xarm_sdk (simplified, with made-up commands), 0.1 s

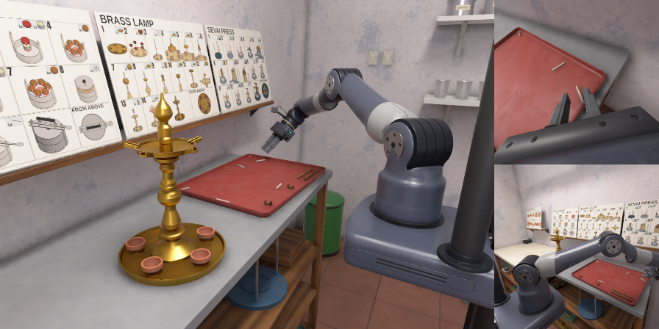R 629 -354 57, 46 55 -70, 77 -63 1, 28. Base. Camera 1 829 427, 49 -81 -31, -85 -52 0
arm.set_servo_cartesian([629.3, -353.7, 56.8, 179.3, -45.8, 51.2])
arm.set_gripper_position(216)
base.move(0.0, 0.0, 0.0)

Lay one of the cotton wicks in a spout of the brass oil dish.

arm.set_servo_cartesian([630.9, -350.9, 54.3, 179.3, -45.8, 51.3])
arm.set_gripper_position(152)
